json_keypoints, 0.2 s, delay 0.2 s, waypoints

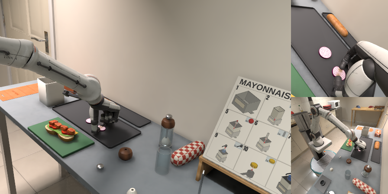R 672 214 1, 0 0 -100, 84 54 0, 12, tips 24 43 154, 25 88 155, 9 63 90, -14 59 81, -31 59 73. Base. Camera 176 -710 632, 57 72 -40, 80 -59 8
{"arm": {"points": [671.8, 214.4, 121.1, 658.5, 205.4, 1.1, 685.3, 222.4, 1.0], "thumb": [24.3, 42.6, 154.4], "index": [25.0, 88.1, 155.4], "middle": [9.3, 63.1, 90.4], "ring": [-14.4, 59.5, 80.8], "little": [-30.8, 58.9, 73.1]}, "base": [0.0, 0.0, 0.000]}

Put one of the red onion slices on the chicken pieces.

{"arm": {"points": [671.7, 214.4, 118.3, 659.5, 206.0, -1.6, 683.2, 221.1, -1.8], "thumb": [24.4, 45.8, 153.4], "index": [24.9, 86.7, 155.5], "middle": [9.3, 62.2, 96.8], "ring": [-14.4, 58.7, 85.5], "little": [-29.7, 57.1, 77.8]}, "base": [0.0, -0.1, 0.000]}
